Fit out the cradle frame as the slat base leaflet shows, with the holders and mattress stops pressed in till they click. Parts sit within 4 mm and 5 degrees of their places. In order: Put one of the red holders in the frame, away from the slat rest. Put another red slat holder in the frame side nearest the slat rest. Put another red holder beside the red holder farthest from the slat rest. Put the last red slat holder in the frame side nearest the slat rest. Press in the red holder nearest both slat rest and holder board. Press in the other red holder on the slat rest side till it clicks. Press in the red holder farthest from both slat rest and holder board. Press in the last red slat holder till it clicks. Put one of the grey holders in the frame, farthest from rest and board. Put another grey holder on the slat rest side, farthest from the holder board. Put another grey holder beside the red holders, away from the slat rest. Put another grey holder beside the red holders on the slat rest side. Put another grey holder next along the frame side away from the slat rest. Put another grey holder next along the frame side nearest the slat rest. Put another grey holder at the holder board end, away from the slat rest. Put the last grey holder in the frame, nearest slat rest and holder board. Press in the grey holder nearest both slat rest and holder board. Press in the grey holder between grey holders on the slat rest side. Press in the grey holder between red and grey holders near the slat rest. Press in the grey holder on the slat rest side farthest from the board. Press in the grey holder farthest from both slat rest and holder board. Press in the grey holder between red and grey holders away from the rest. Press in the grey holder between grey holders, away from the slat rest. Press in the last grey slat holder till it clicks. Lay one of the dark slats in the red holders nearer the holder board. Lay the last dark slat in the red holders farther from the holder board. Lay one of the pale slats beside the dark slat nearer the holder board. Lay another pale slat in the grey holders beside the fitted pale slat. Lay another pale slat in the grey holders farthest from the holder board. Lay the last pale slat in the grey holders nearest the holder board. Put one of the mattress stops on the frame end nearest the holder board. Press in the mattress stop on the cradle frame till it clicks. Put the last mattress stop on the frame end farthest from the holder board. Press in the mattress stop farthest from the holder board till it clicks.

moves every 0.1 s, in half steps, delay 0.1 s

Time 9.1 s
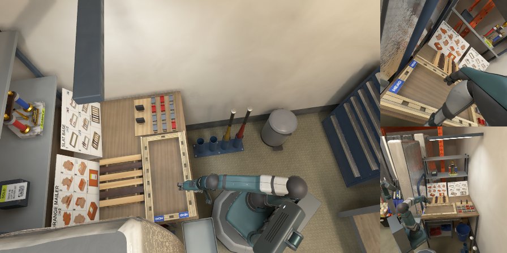C566 R484857313500600499401500516096t515488623i521606624m504606625e596777301

hold
Rm500498500
Ri498500500m500481499
Ri496500500m500456485
Ri495500500m501444462
Rm502457456
Ri498500500m502481468
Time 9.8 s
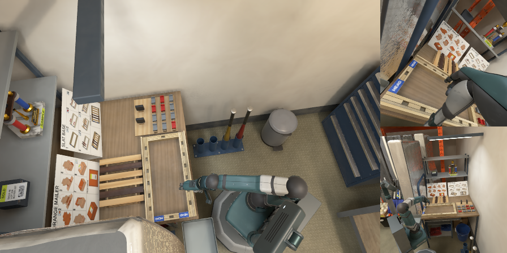C566 R484857313500600499401500516077t515488623i517605624m505554601e596777301

hold
Rm501499493
Rt500501500i499499500m500500495
R495484505t500511501i499489501
R489458514500504500500t500514501
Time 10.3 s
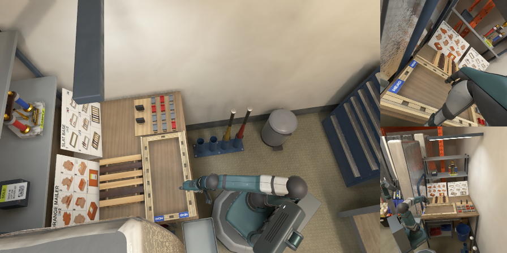C566 R484857313500600499401500516070t515489623i515604624m506544575e596777301

R480434526500506500500t500515501i500485501
R471416534500508500500t500513500i500487500
R466408539500508500500t500513500i500487500
R467408544500508500500t500513500i500489500
R476406542500510500500t500512500i500488500
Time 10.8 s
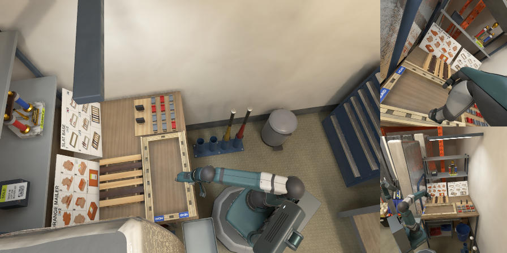C566 R477837321500600499402500522038t515511624i515582625m506544575e593776300

R486402542500510500500t500510500i500488500
R499402539500510500500t500509500i500488500
R510402535500510500500t500509500i501488500
R526402531500510500500t500509500i500495500
R537404527500510500500t500506500i500495500
